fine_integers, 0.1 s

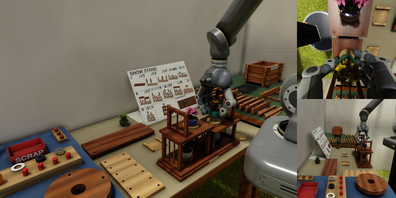R 361 -152 174, 0 0 -100, 98 -22 0, 44, tips 0 -34 176, 30 28 178, 0 33 179, -30 29 178. Base. Camera 61 625 524, 60 -72 -35, -78 -63 -3
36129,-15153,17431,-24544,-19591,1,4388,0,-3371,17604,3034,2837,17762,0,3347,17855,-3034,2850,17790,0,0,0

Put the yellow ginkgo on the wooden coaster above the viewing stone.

36132,-15151,16424,-24546,-19592,-1,2921,0,-3039,17529,3034,2799,17748,0,2773,17715,-3034,2811,17777,-9,0,-1
